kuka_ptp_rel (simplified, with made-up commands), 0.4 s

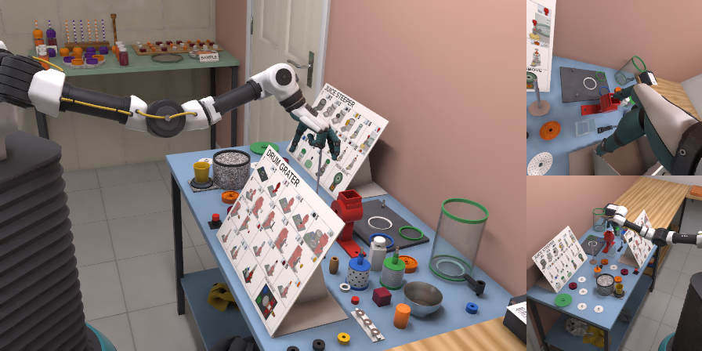R joints 60 44 44 -2 -80 42, 495 -719 250, 0 0 -100, 25 -97 0, 96, tips 15 -12 123, 23 103 125, 6 106 126, -10 41 66, -21 39 60. Torso joints 332. Base. Camera -706 -1223 822, 78 43 -45, 50 -87 4

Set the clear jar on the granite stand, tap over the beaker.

PTP_REL {A1 -0.04, A2 -0.02, A3 0.12, A4 -0.01, A5 -0.08, A6 0.03}
SET_base({forward -42.7, left -71.7, turn_left 4.06})
